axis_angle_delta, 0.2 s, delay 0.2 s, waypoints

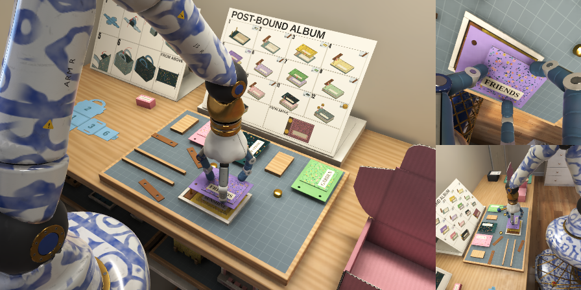R 440 -64 86, 1 0 -100, -2 -100 0, 64, tips 0 -38 146, 36 18 146, -36 19 146. Base. Camera -47 -367 658, 65 43 -63, 55 -83 0

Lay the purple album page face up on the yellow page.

position: -0.3 1.0 -0.1; rotation: -0.01 0.00 -1.00 0.5; gripper: 4.9; thumb: 0.0 0.3 -0.1; index: -0.9 -0.3 -0.2; middle: 0.9 -0.3 -0.2
base: 0.0 0.0 0.0
